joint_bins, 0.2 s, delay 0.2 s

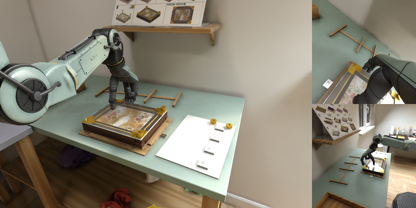R joints -37 20 82 -4 -80 11, 541 353 66, -23 -11 -97, 87 42 -26, 87, tips 20 4 149, 31 111 150, 8 111 150, -13 49 80. Torso joints 740. Base. Camera 242 -281 411, 53 71 -46, 79 -61 -3

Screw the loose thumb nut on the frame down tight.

128 128 128 128 128 128 157 128 128 128 127 127 128 128 127 128 128 128 128 128 128 128 128
